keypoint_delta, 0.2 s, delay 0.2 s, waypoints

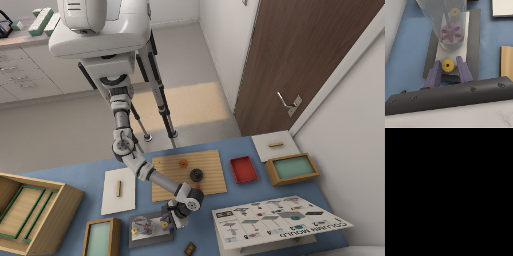R -174 889 74, -64 70 -32, -43 2 90, 32. Base. Camera 932, -5 83 55, 100 5 0

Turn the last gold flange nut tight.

R520500499498500506502500498 B499500500
